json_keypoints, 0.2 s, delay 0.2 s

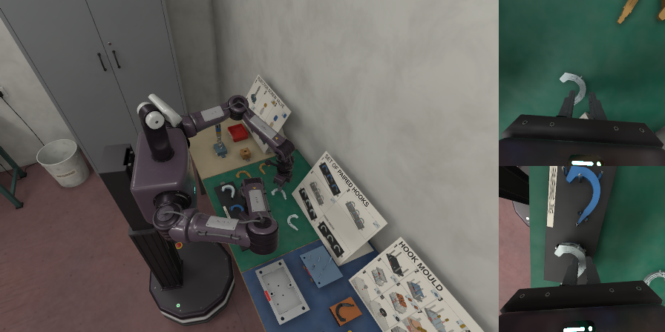R 363 -72 50, -1 0 -100, 86 51 -1, 14. L 554 130 38, 0 0 -100, 68 73 0, 26. Base. Camera 248 -741 1207, 10 66 -74, 99 -16 0
{"right": {"points": [363.6, -71.9, 170.2, 348.1, -80.6, 50.3, 377.6, -63.1, 50.1]}, "left": {"points": [554.0, 130.1, 158.2, 569.5, 146.6, 38.1, 538.4, 113.0, 38.2]}, "base": [0.0, 0.0, 0.000]}

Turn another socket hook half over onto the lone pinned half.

{"right": {"points": [362.5, -72.0, 155.3, 353.8, -77.4, 35.3, 371.3, -67.0, 35.3]}, "left": {"points": [553.6, 130.3, 158.6, 569.2, 146.7, 38.5, 538.1, 113.1, 38.7]}, "base": [-0.2, 0.2, 0.000]}
